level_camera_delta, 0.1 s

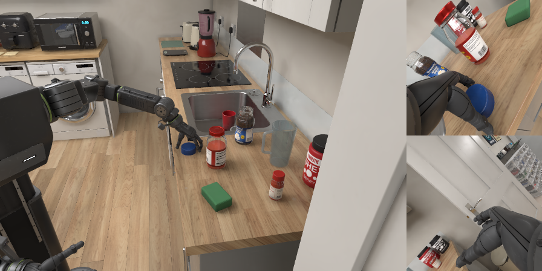R -253 539 385, 81 0 59, 59 0 -81, 78, tips 13 -6 105, 17 84 106, 3 84 105, -11 85 102, -23 83 88. L -63 662 1009, 0 100 0, -98 1 18, 81, tips 13 10 104, 20 -89 104, 5 -88 106, -8 -34 55, -18 -32 50. Camera 680, 0 51 86, 100 0 0

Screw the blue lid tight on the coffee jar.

R500500500500500500501t500500500m500499500r500500500l500502500 L500500500t500497501i500502501m500502500l500500500
